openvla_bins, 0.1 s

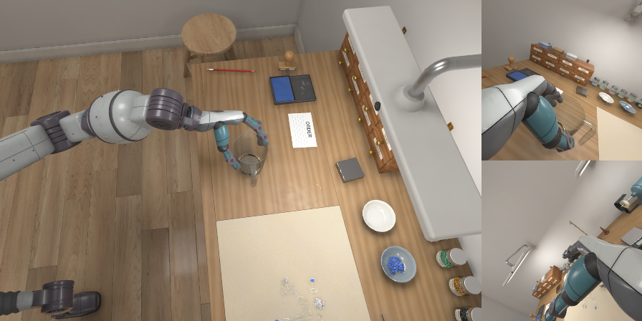R 9 422 402, 13 -86 49, 99 14 -2, 119, tips 21 -14 152, 30 130 154, 6 130 155. L 22 -24 860, 52 77 36, -72 63 -31, 84, tips 21 -7 154, 29 -111 155, 5 -111 154. Camera 871, 0 -42 -91

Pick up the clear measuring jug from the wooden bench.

128 128 128 128 128 128 255 128 128 128 128 128 128 128 128 128 129 129 119 134 130 139 148 128 128 128 128 128 128 128 128 128
